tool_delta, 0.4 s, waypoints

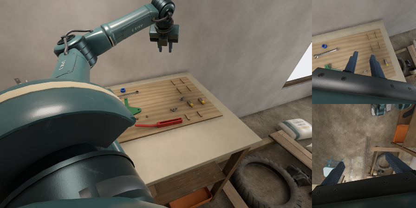R 489 188 -205, 0 100 0, -58 0 81, 110. L 43 251 681, 10 83 54, 99 -1 -17, 33. Base. Head 54 40. Camera 557, 0 64 76, 100 0 0

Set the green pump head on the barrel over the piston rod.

R500500500 L394429531508454482500 E500500
